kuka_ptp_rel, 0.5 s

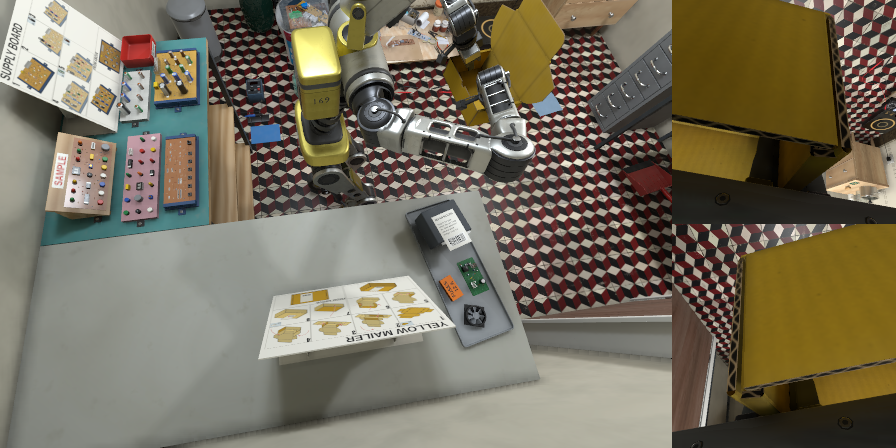R joints 108 40 -111 117 65 -67 80, 489 -132 140, 53 3 -85, -6 100 0, 9. L joints 99 31 -101 115 62 -81 91, 481 88 141, 53 4 -84, -6 100 1, 9. Torso joints 405. Base. Camera -157 -662 935, 9 31 -95, 98 -19 3

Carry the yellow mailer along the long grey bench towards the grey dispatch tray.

R: PTP_REL {A1 0.14, A2 0.03, A3 0.04, A4 0.34, A5 -0.06, A6 -0.19, A7 0.26}
R: GRIP(7.9)
L: PTP_REL {A1 0.10, A2 0.15, A3 0.04, A4 0.39, A5 -0.04, A6 -0.14, A7 0.21}
L: GRIP(7.6)
SET_base({forward 117.4, left -1.8, turn_left -1.85})
